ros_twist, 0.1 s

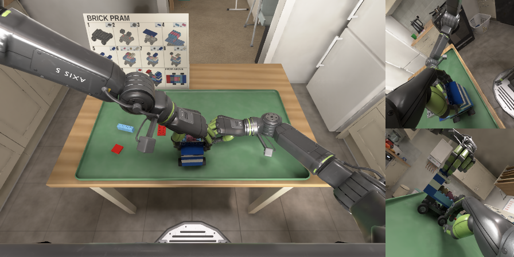R 433 -52 34, -2 70 -71, -3 71 70, 12, tips 15 33 125, 24 60 125, 6 60 125, -10 40 66, -21 39 59. L 344 1 149, 1 0 -100, -7 100 0, 57, tips 16 -11 124, 24 -83 125, 7 -84 125, -10 -42 56, -22 -42 51. Base. Head 0 55. Camera 94 -1 595, 57 0 -82, 0 -100 0

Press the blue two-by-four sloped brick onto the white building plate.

right_twist: {linear: {x: 0.000, y: 0.000, z: 0.000}, angular: {x: 0.00, y: 0.00, z: 0.00}}
right_gripper: {position: 0.000}
right_thumb: {thumb_x: 0.000, thumb_y: 0.000, thumb_z: 0.000}
right_index: {index_x: 0.000, index_y: 0.000, index_z: 0.000}
right_middle: {middle_x: 0.000, middle_y: 0.000, middle_z: 0.000}
right_ring: {ring_x: 0.000, ring_y: 0.000, ring_z: 0.000}
right_little: {little_x: 0.000, little_y: 0.000, little_z: 0.000}
left_twist: {linear: {x: -0.003, y: 0.004, z: 0.001}, angular: {x: 0.00, y: 0.00, z: -0.04}}
left_gripper: {position: 0.043}
left_thumb: {thumb_x: 0.000, thumb_y: 0.000, thumb_z: 0.000}
left_index: {index_x: 0.000, index_y: 0.000, index_z: 0.000}
left_middle: {middle_x: 0.000, middle_y: 0.000, middle_z: 0.000}
left_ring: {ring_x: 0.000, ring_y: 0.000, ring_z: 0.000}
left_little: {little_x: 0.000, little_y: 0.000, little_z: 0.000}
cmd_vel: {linear: {x: 0.000, y: 0.000}, angular: {z: 0.00}}
head: {pan: 0.00, tilt: 0.00}
